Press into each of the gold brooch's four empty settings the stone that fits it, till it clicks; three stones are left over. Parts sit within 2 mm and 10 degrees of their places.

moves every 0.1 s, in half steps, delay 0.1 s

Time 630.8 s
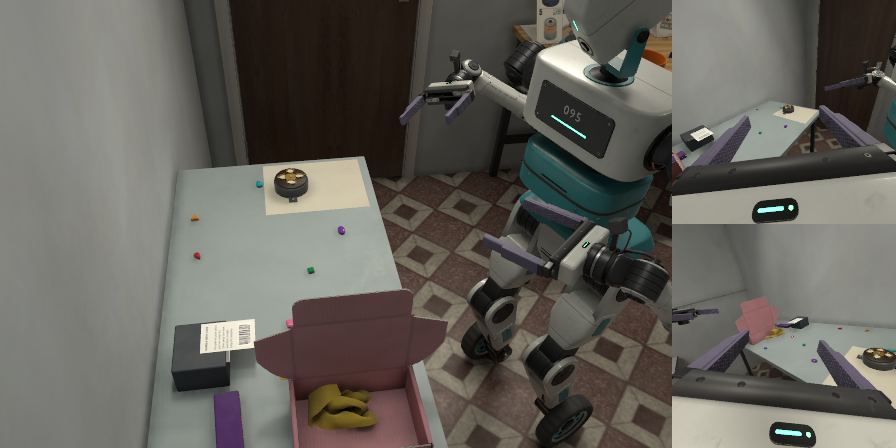C541 R558705584445507417424536553128e661728618 L584689469430512571571493571128e683732442

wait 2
R494500499
R488502501504502502500
R480504502506504505500e495498510
R472506501507506507500e495498514
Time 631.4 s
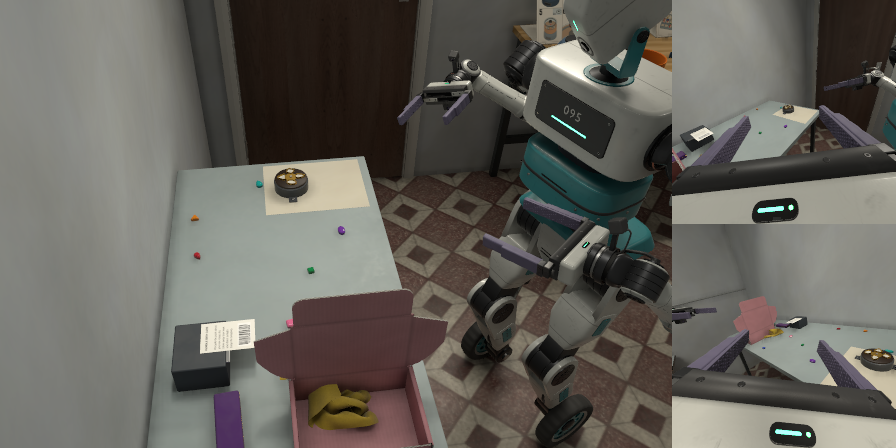C541 R555705584444508418424534555128e660728619 L584689469430512571571493571128e683732442

R466508501509508509500e492498517
R458506502511510511500e490498519
R452506501513512513500e486496523
R445508503517512516500e483496526
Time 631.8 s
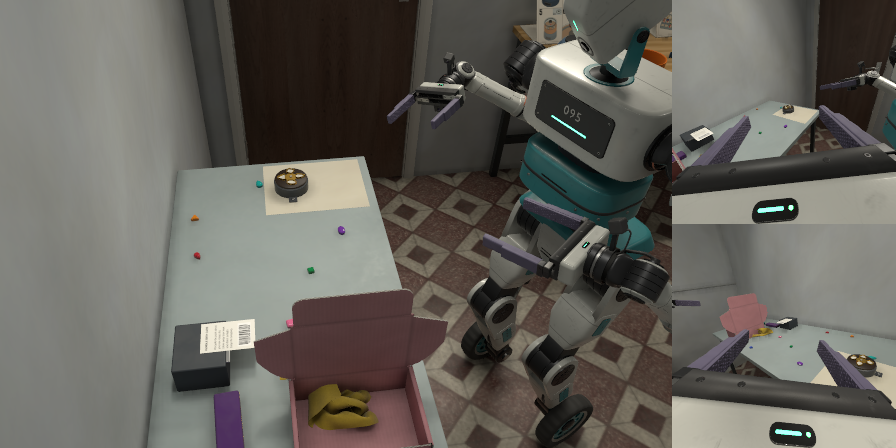C541 R546707584438509422425523563128e657728623 L584689469430512571571493571128e683732442

R441508502520514518500e479496530
R438506500522514520500e477496532
R436504498526514525500e475494534
R434498499529516531500e472492535
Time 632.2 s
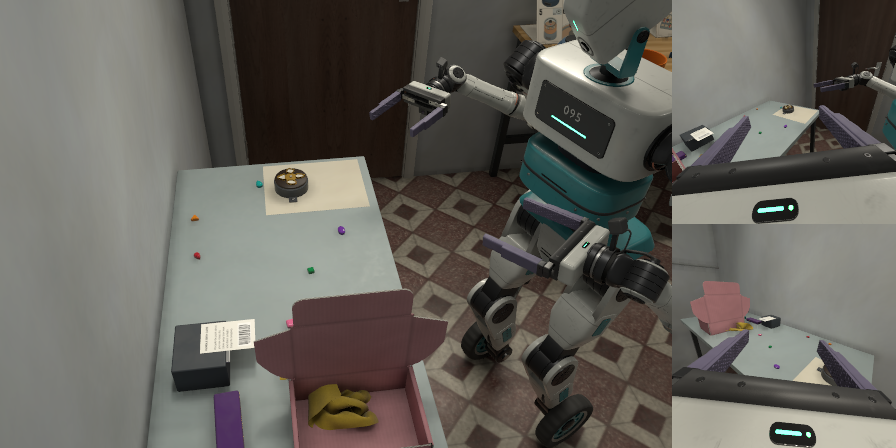C541 R535708584430511429429504571128e653727629 L584689469430512571571493571128e683732442

R434492499532516537500e470490537
R434484497540516544500e464490537
R436472496547518551500e458490536
R440458494554518562500e454490536
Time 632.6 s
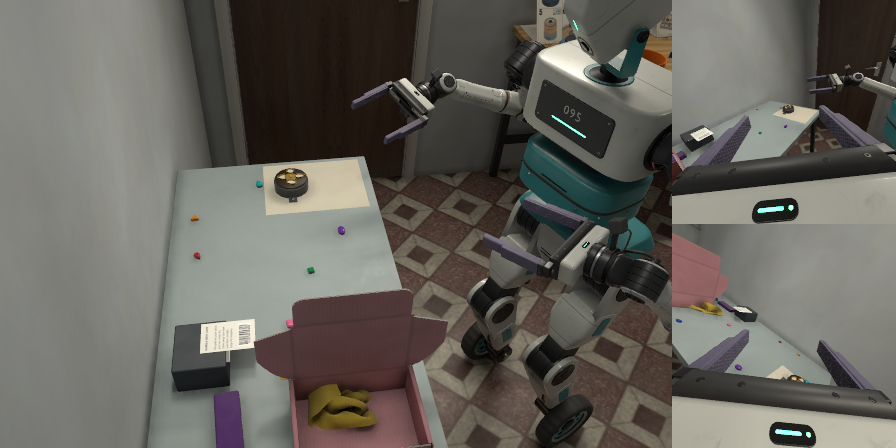C541 R520706584420506441443464574128e646725637 L584689469430512571571493571128e683732442

R448440493561518570500e451490531
R457426492567518575500e449492527
R469414489568518579500
R483408486570520583500
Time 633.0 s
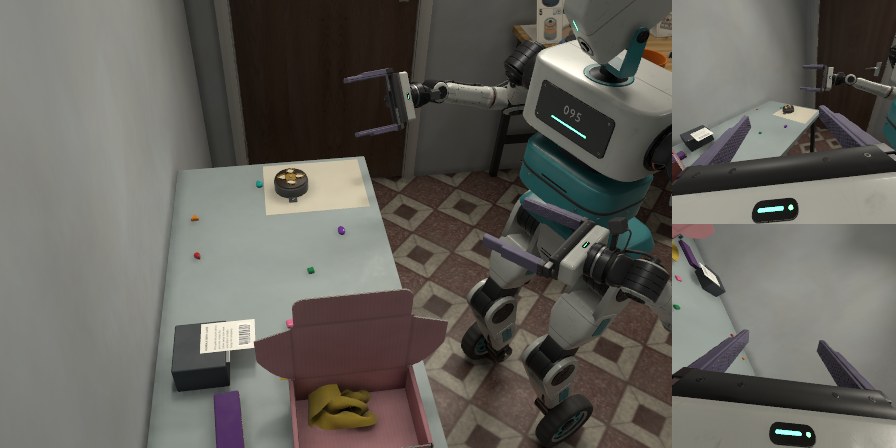C541 R509692582414487450485414548128e635723644 L584689469430512571571493571128e683732442

R496402481572522586500
R509400473574524588500
R522402464573526592500
R535410455573528594500e451496505
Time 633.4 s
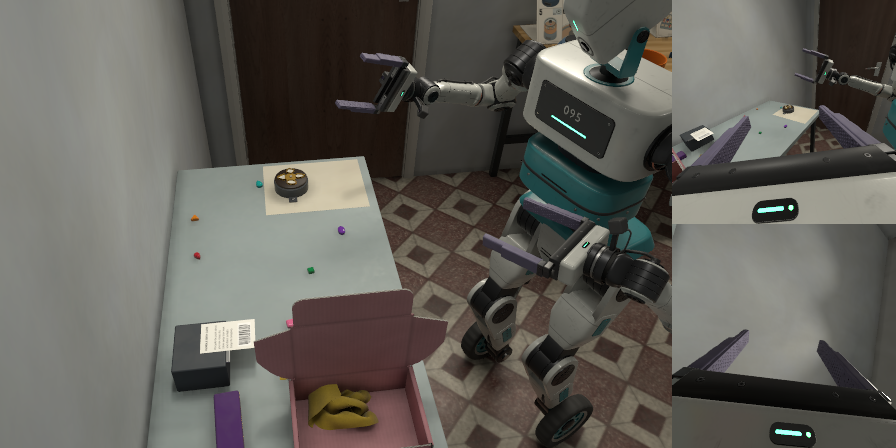C541 R509671577424459449550414494128e624722647 L584689469430512571571493571128e683732442

R548420444571528596500e453496503
R559434436569526597500e453490505
R565452430568526599500e453486507
R570474425566524601500e455484508
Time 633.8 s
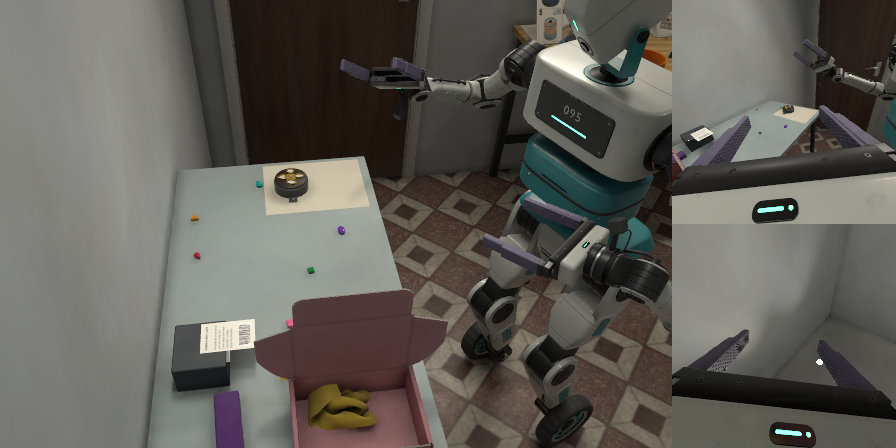C541 R522653562453442433584495446128e611719649 L584689469430512571571493571128e683732442

R570494423564522601500e455482506
R566514424560520599500e457482506
R559534430558516598500e459480506
R551552437558514598500e461478506
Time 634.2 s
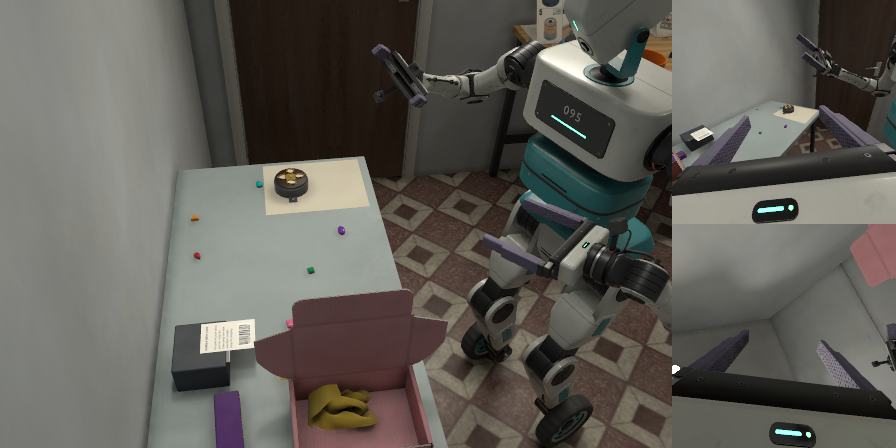C541 R535655548479452415554567449128e604717650 L584689469430512571571493571128e683732442

R540568446557510594500e463476506
R526578456555508590500e465476505
R511584469554504588500e467476505
R498586482552502584500e469474505
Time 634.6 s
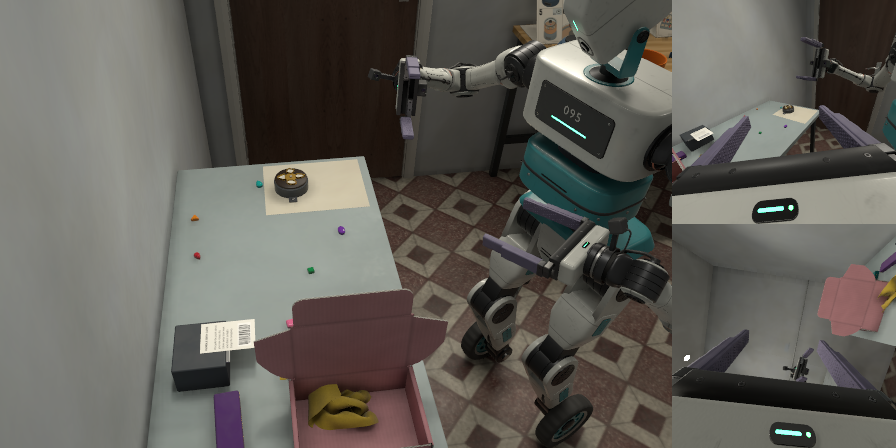C541 R543672536498488401480597489128e594711651 L584689469430512571571493571128e683732442

R487586493551500577500e471474505
R478582502549500571500e475476506
R469578513546498565500e478476504
R462570520544496561500e480476504
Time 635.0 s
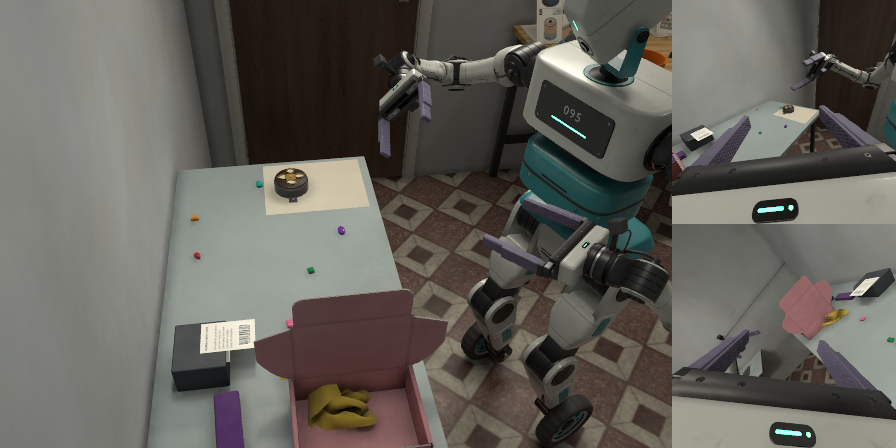C541 R538690536495523403432570520128e589706651 L584689469430512571571493571128e683732442

R457562526543496555500e480478504
R457552530539498548500e484480502
R459544532536498542500e488482503
R460534534533498535500e488482503
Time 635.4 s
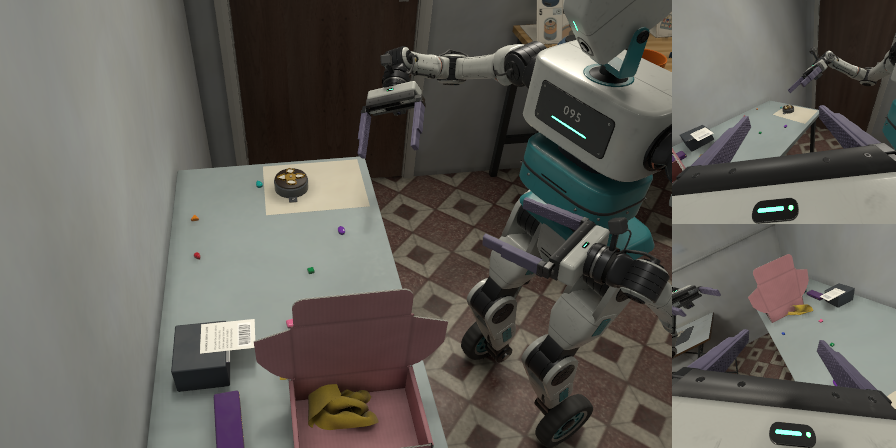C541 R529702543484547413411532533128e585702652 L584689469430512571571493571128e683732442

R463528532529498531500e488484501
R467522529526498525500e490486501
R474516523522498520500e492488501
R480510520517500516500e496492502
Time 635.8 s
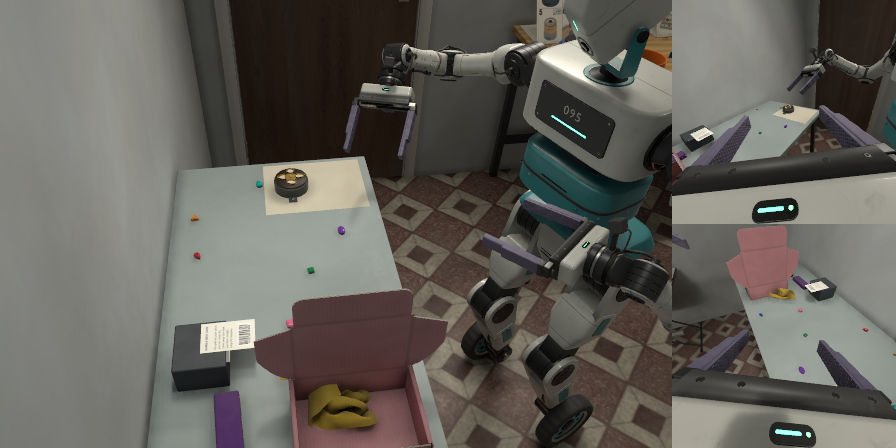C541 R522707549475559423407506535128e583699652 L584689469430512571571493571128e683732442

R486508515511500509500e498496502
R493504507506500505500
hold
R500500500
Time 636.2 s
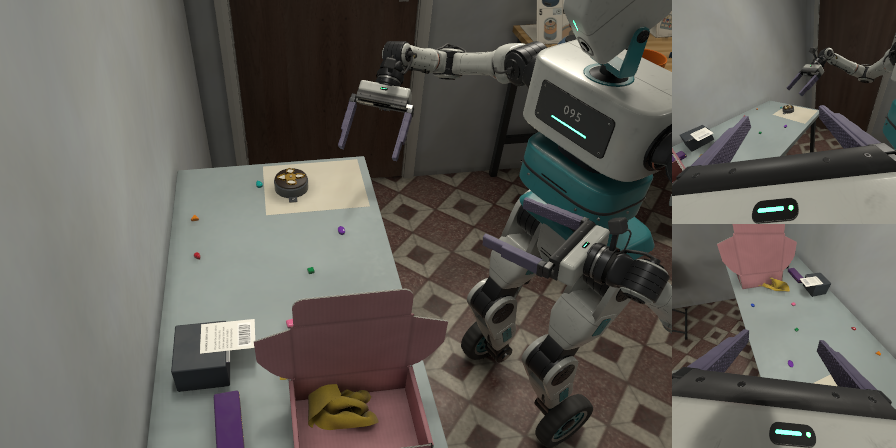C541 R520708551472562426407500536128e583699652 L584689469430512571571493571128e683732442

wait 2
R493510491500500500460
R486520480500500500460
R475528469500500500460
R466534458500502500500
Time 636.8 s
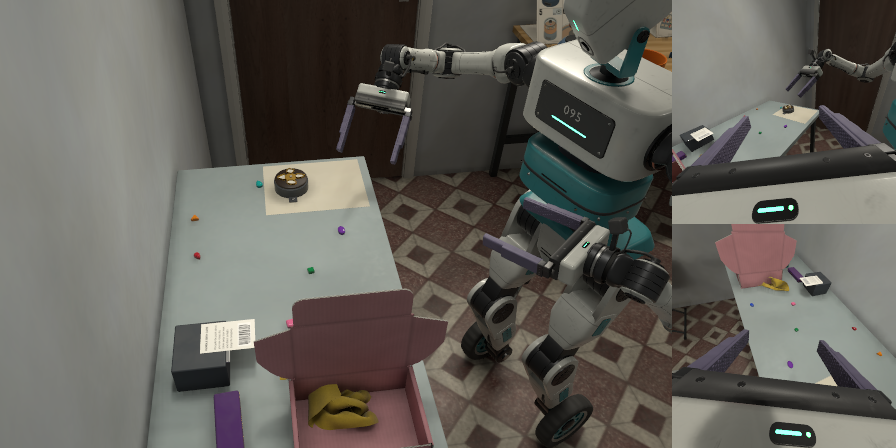C541 R518711548472562426406500535128e580697651 L584689469430512571571493571128e683732442

R455540445500504500500e456518459
R446544436500504500460e454544439
R445546430500504500460e455554423
R445546428500506500476
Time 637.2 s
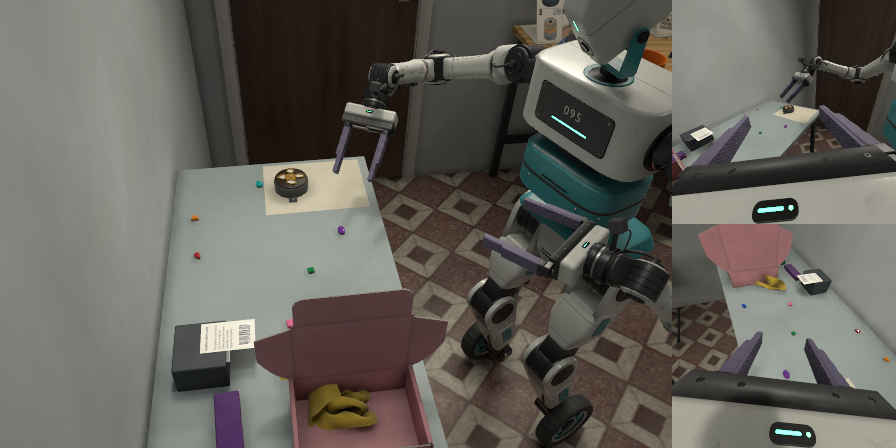C541 R509719538471562427407500537071e572701643 L584689469430512571571493571128e683732442

R445548428500508500500
R445552430502508500500
R448560435502508500500
R454566441
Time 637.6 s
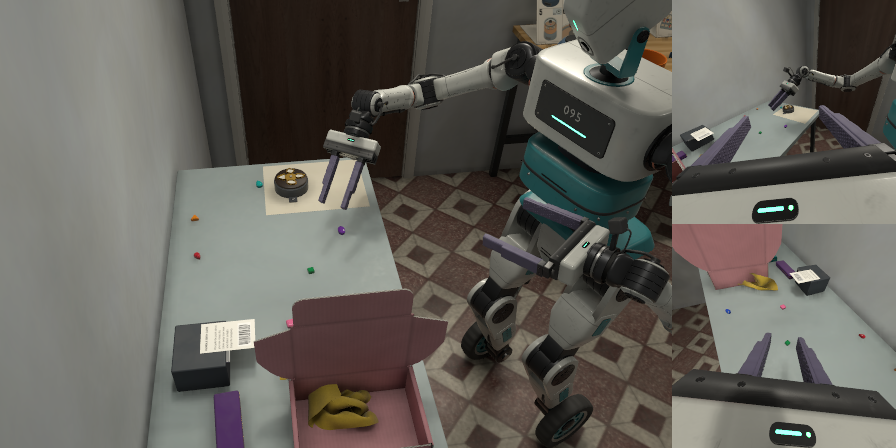C541 R496731521468563430409500542047e563712622 L584689469430512571570493571128e683732442

R463572450500506500500
R472576463
R482570476500504502500
R489558487
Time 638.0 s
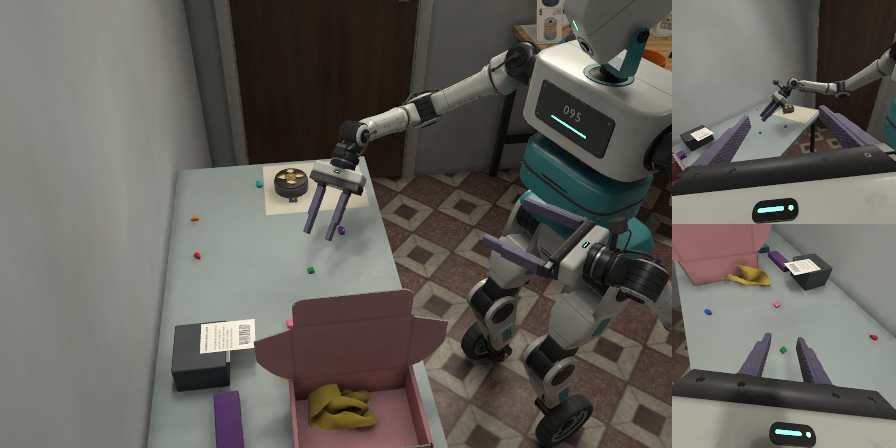C541 R489745512466564431410501544047e562716613 L584689469430512571571493571128e683732442

R497540494
R498524500
R500512500
hold
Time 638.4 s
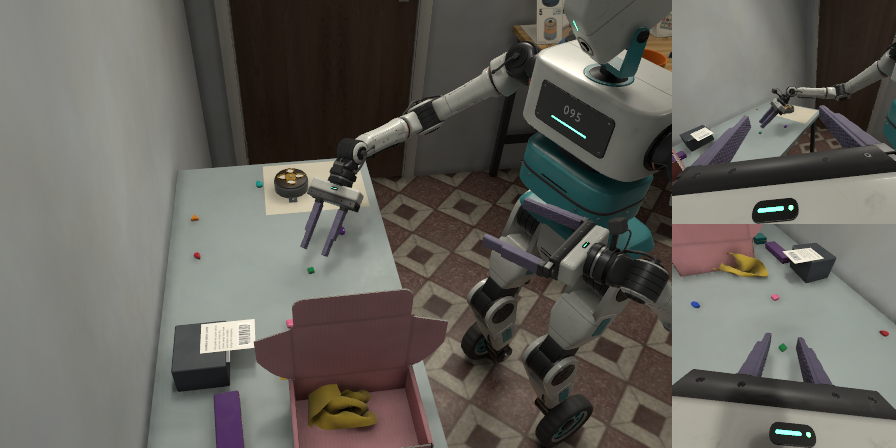C541 R487754510465563431411500545047e563718610 L584689469430512571571493571128e683732442

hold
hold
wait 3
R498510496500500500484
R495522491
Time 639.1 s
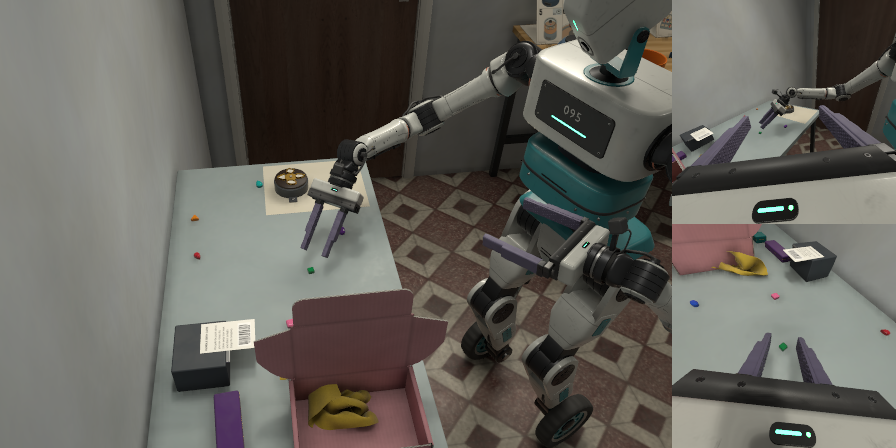C541 R487754510465563431411500545047e564719609 L584689469430512571571493571128e683732442

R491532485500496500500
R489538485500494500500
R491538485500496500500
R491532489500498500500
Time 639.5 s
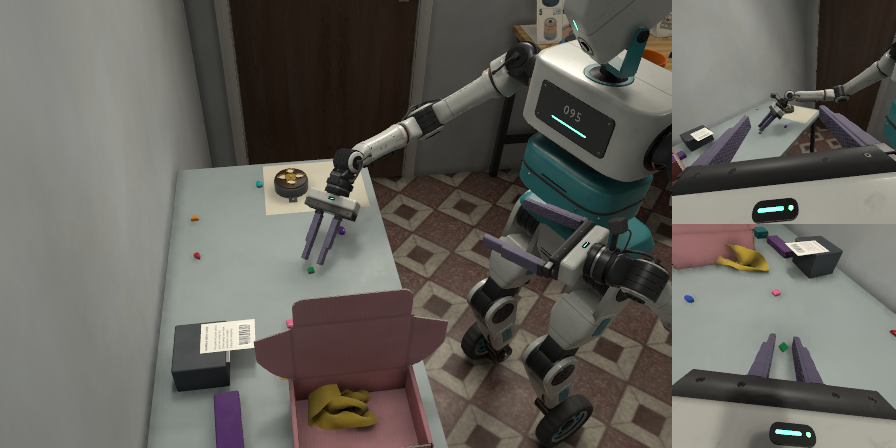C541 R485762507467564430410500543031e563720604 L584689469430512571571493571128e683732442

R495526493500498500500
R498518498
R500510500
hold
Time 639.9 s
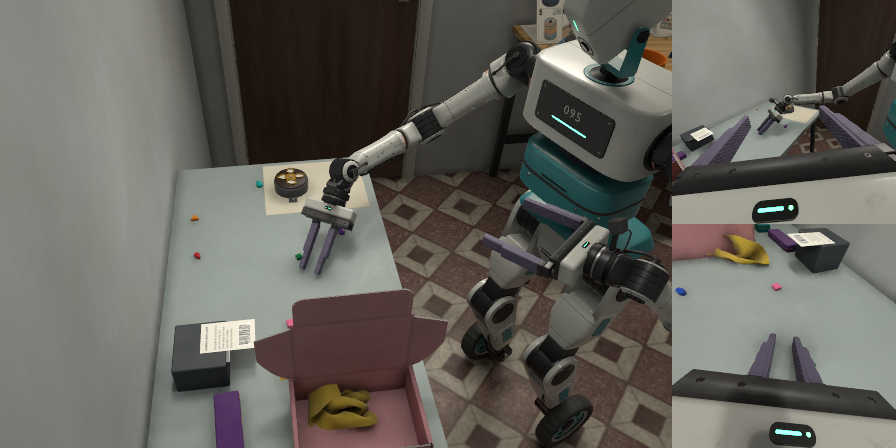C541 R484766506468563429409500542031e563720602 L584689469430512571571494571128e683732442

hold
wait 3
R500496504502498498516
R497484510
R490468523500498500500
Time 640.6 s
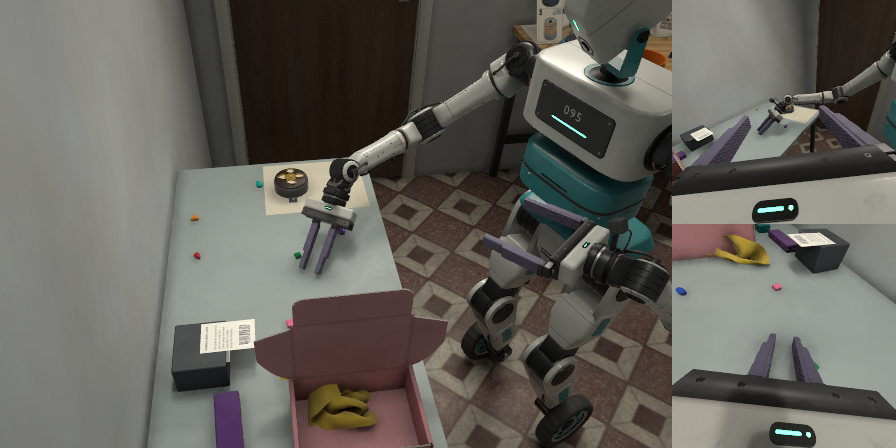C541 R484766506469564430409500541031e563720602 L584689469430512571571493571128e683732442

R484458537500496500500
R479458550500492500500
R476462556500490500500
R479472552500492500500
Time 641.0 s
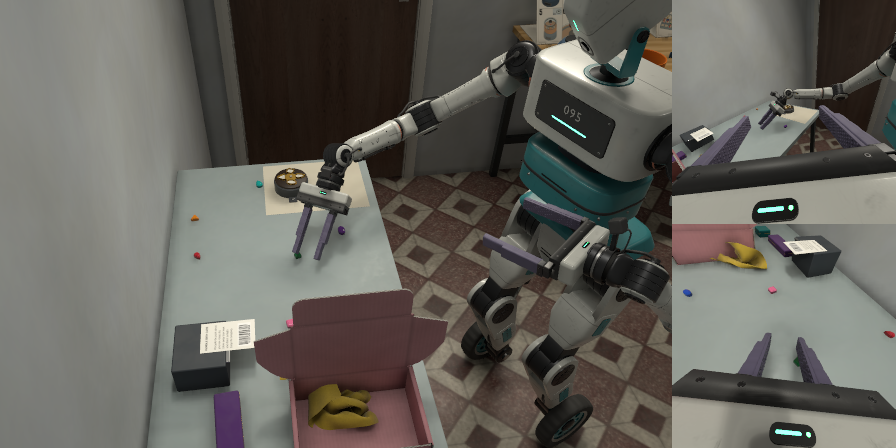C541 R481757515472564429407500537047e560715609 L584689469430512571571493571128e683732442

R482484542500494500500
R489498527
R495506514500498500500
R497508506
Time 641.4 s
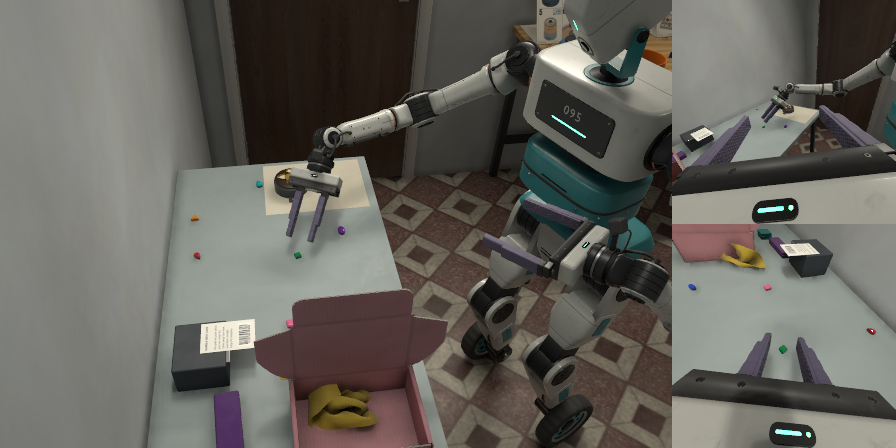C541 R477754523474564427406500534047e559713611 L584689469430512571571493571128e683732442

hold
hold
hold
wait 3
R498510496500500500484
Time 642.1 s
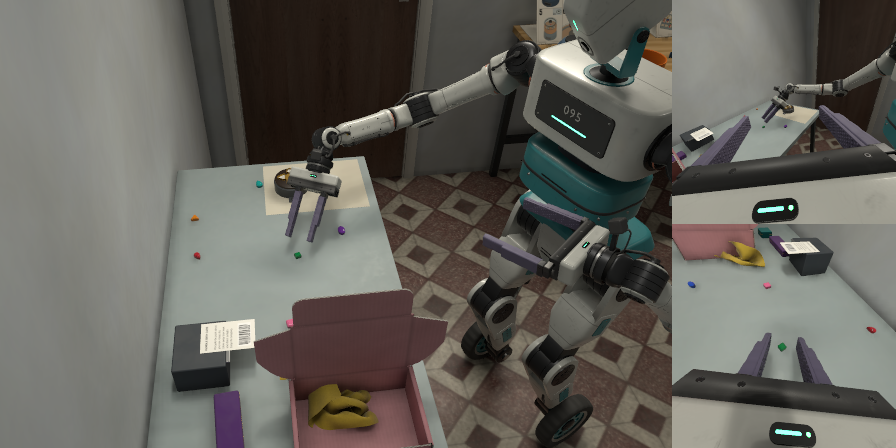C541 R477755524474564427406500533047e559713611 L584689469430512571571493571128e683732442

R497522492
R495532485
R494538481
R496536483
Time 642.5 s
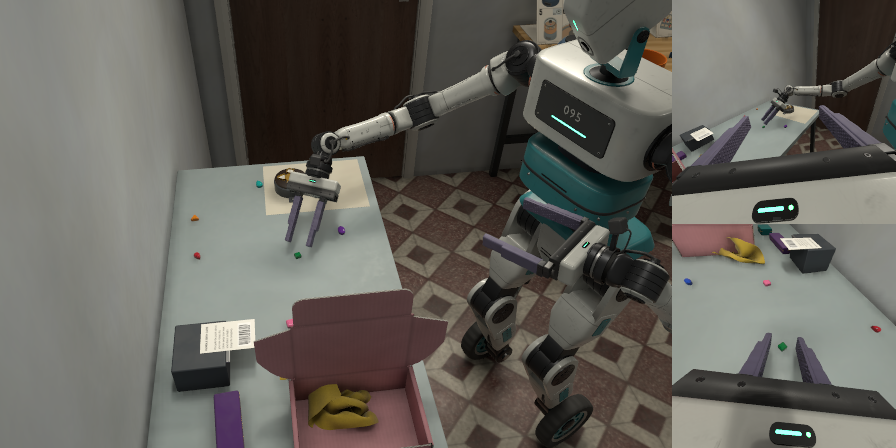C541 R476760521475564427406500533031e559714606 L584689469430512571571493571128e683732442

R497530488
R497524494
R498518498
hold
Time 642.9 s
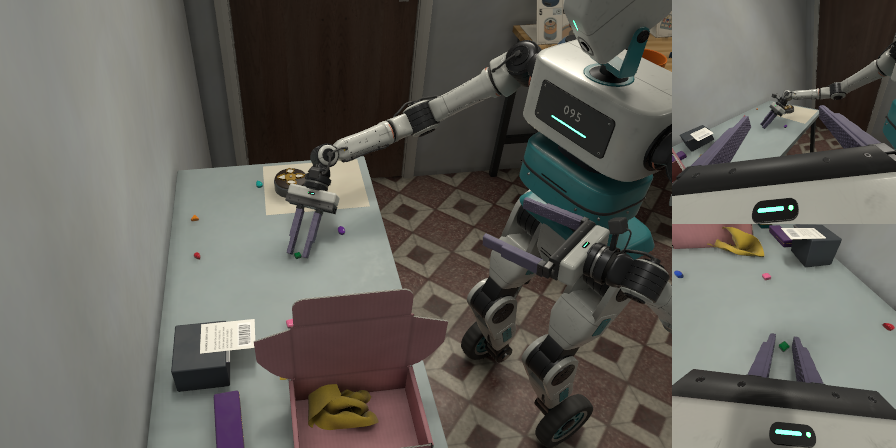C541 R476766519475564427406500533031e559715603 L584689469430512571571493571128e683732442

R500510500
hold
hold
R500502500
R500494500e500502498
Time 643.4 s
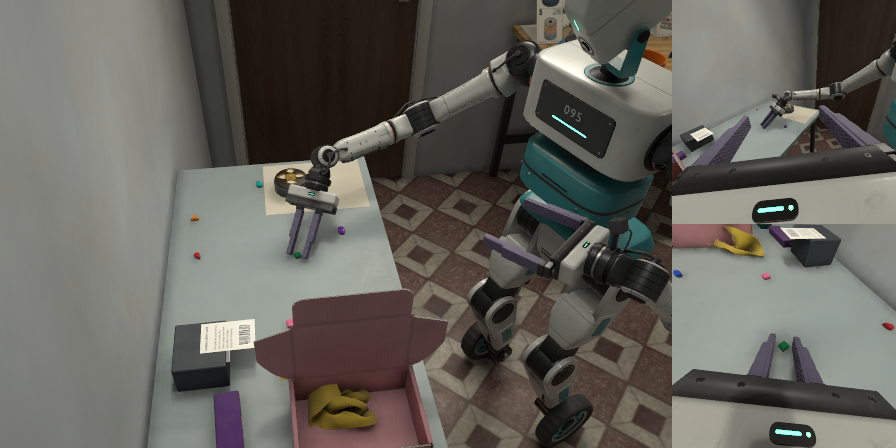C541 R476766519474563427406500533031e559715603 L585689469430512571571494571128e683732442

R500492500
hold
hold
R500500500500500500469
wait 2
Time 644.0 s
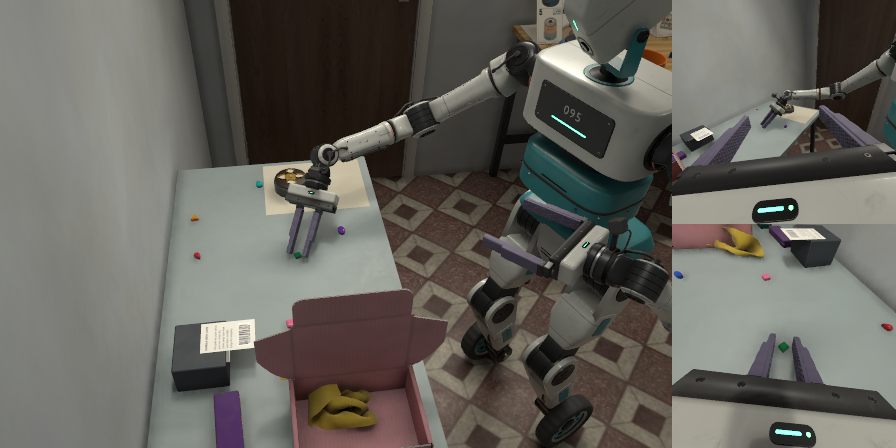C541 R476765519475564427406500533031e559716603 L584689469430512571571493571128e683732442

hold
hold
hold
hold
R500494500
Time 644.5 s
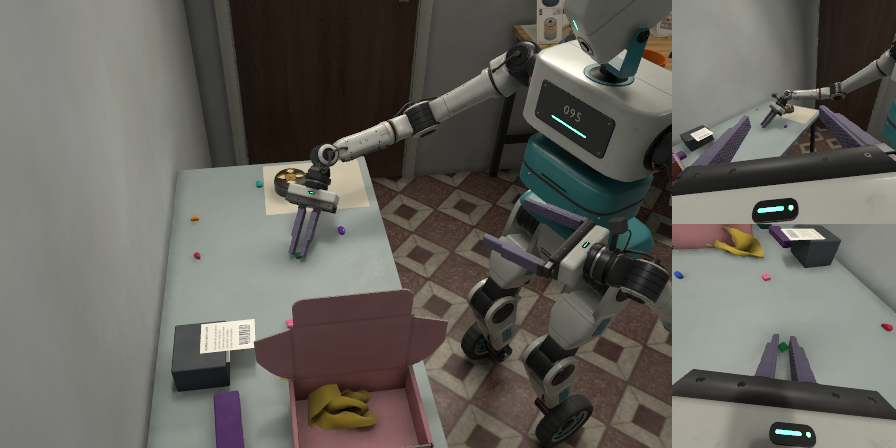C541 R476765519475564427406500533019e559716603 L584689469430512571571493571128e683732442

R500486500
R498476500
R498470500
R500480500
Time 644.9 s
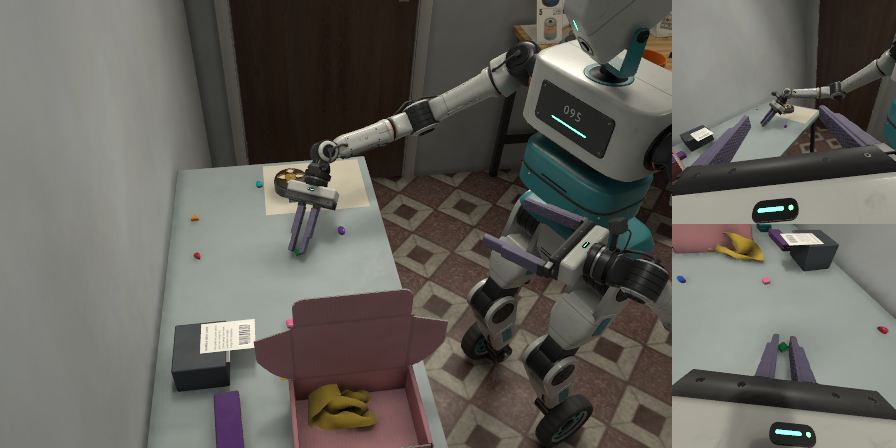C541 R475760519474564427406500533019e559714604 L584689469430512571571493571128e683732442

R502494500
hold
R500500500
R500498500
R500486504
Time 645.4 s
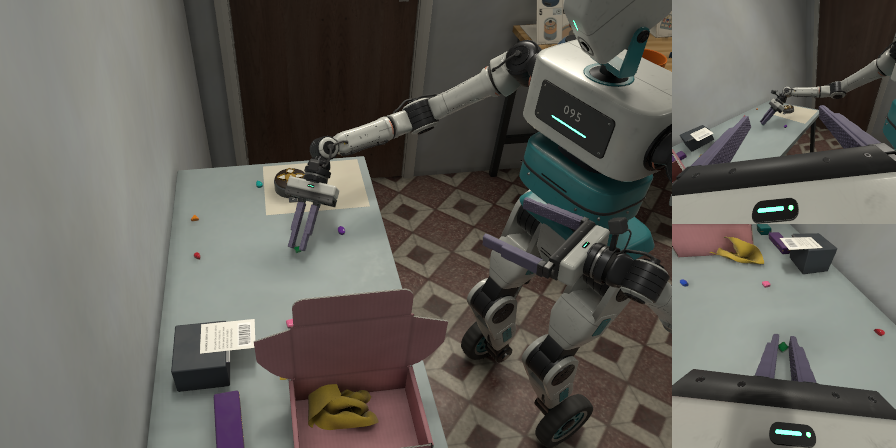C541 R476759519475564427406500533019e558714605 L584689469430512571571493571128e683732442

R499472510500502500500
R497460526500510500500
R498454544500518500500
R497456566500524500500
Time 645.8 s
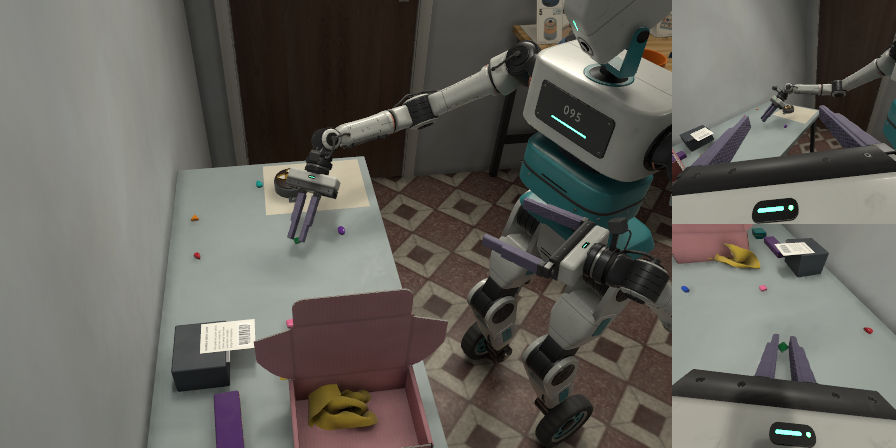C541 R475751525469564430408500540019e559713612 L584689469430512571571493571128e683732442

R496466580500530500500
R495474588498534500500e535494574
R495482588498534500500
R495490590500536500500
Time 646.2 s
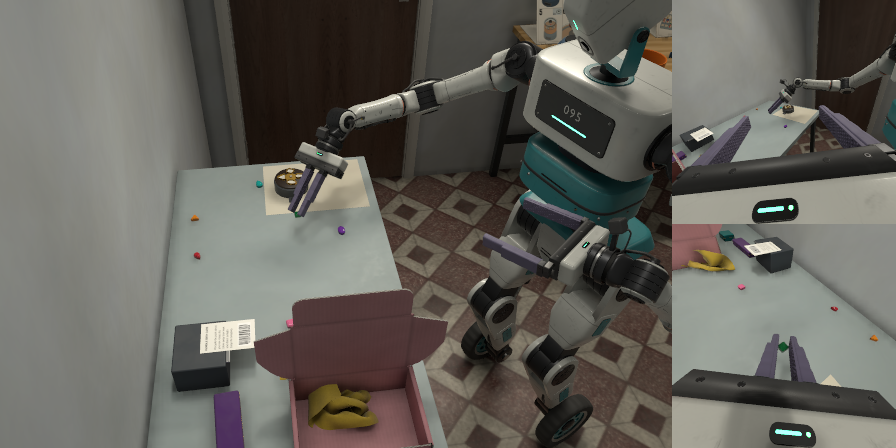C541 R474745543453563439421500561019e567711629 L584689469430512571571493570128e683732442

R495496590500536500500
R495500590500534500500
R495502588500534500500
R495506586500534498500
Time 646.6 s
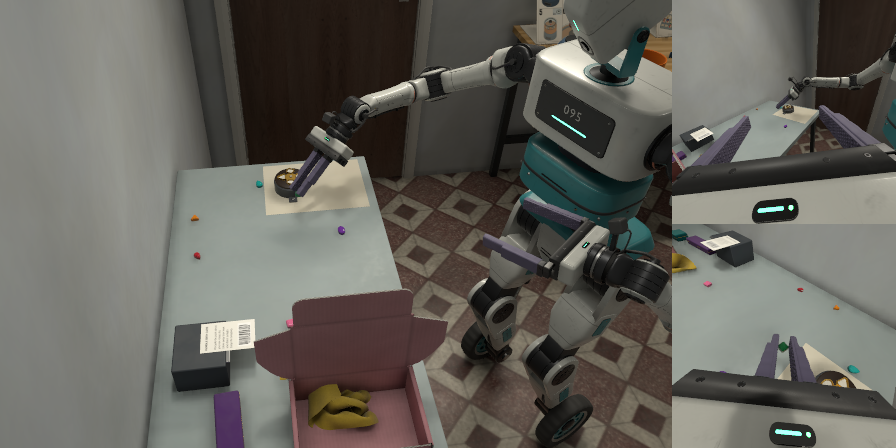C541 R474745560440563451437500578019e572708638 L584689469430512571571493571128e683732442

R496510580500532498500
R497514568502528500500
R499516552502522500500
R499516534500514500500
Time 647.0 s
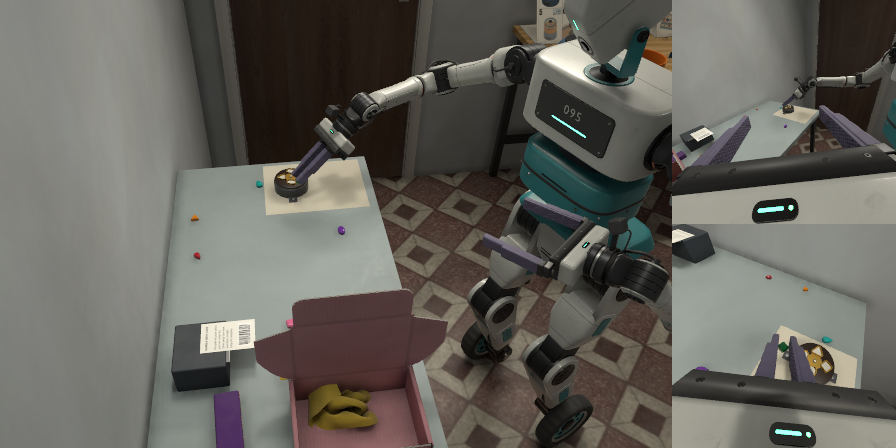C541 R473747576431564466456500590019e579707645 L584689469430512571571493571128e683732442

R498516518
R499510506500502500500
R500502502
R500500500
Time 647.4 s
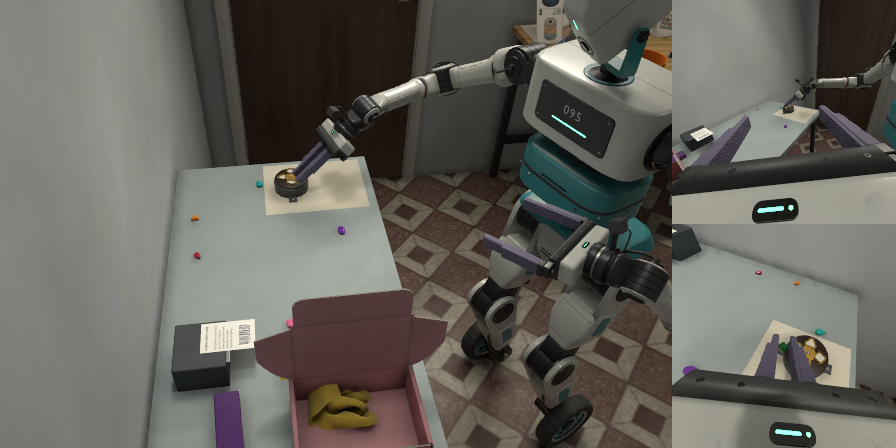C541 R473749580429564469460500592019e581708646 L584689469430512571571493571128e683732442

hold
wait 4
R495500514
R487500527500502500500
R482500542
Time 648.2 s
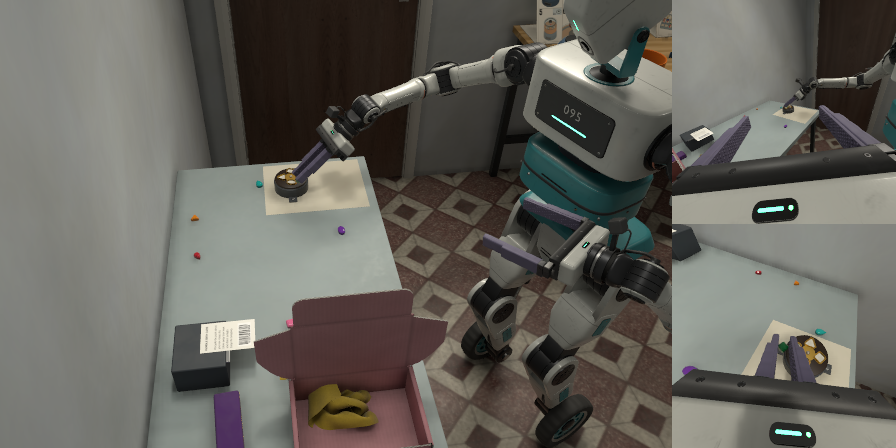C541 R472749581429564469460500592019e581707646 L584689469430512571571493571128e683732442

R479502552
R478504554
R479504550502502500500
R482506540
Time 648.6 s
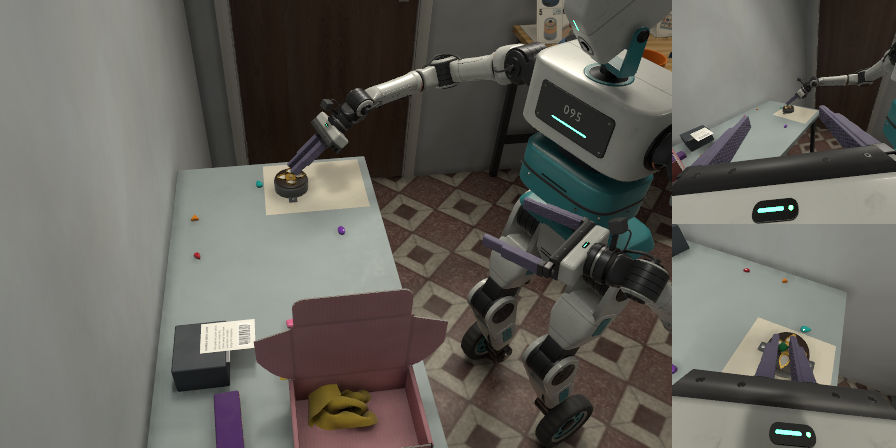C541 R467750593429564470461500592019e581702649 L584689469430512571571493571128e683732442

R487510531
R492514519500502500500
R497516510
R498514504
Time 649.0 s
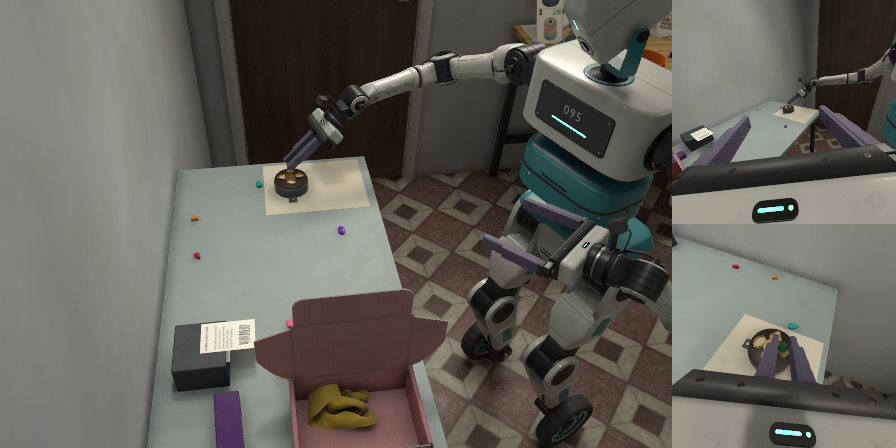C541 R465752598429564471462500592019e581702649 L584689469430512571571493571128e683732442

R500512500
R500510498
R500510500
hold
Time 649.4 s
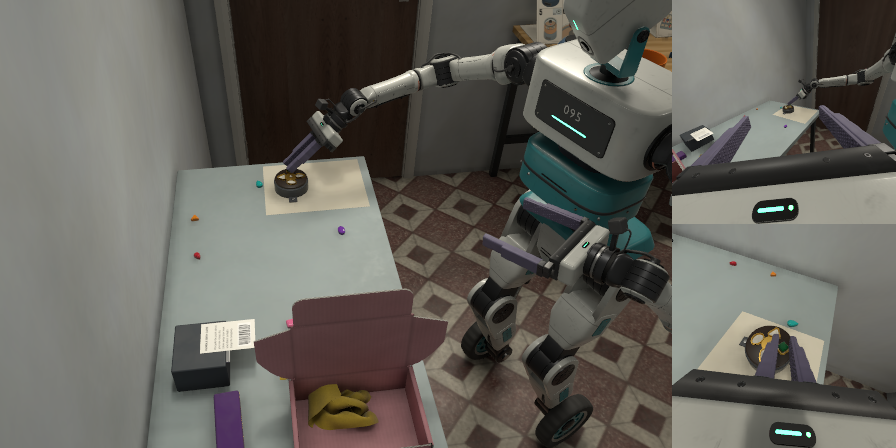C541 R465755599429564471462500593019e581703649 L584689469430512571571493571128e683732442

hold
hold
R502512500
R502516500
R500520500
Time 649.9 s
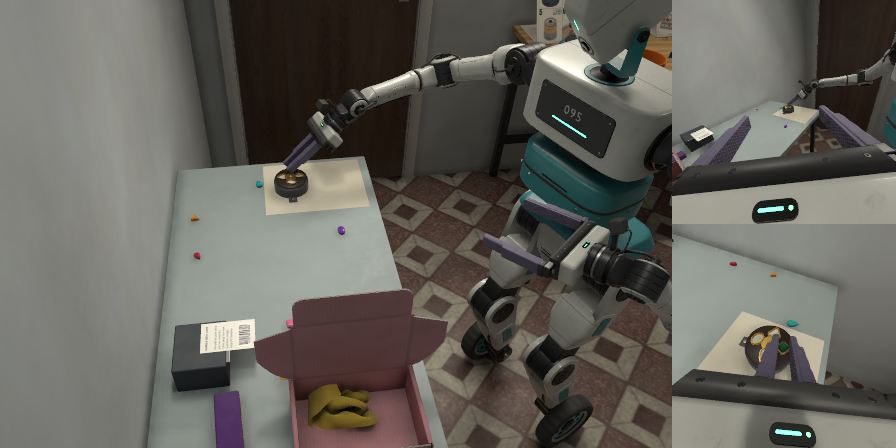C541 R465755599428563471462500593019e581703649 L585689469430512571571493571128e683732442

R500524500
R502528500
hold
R502530500
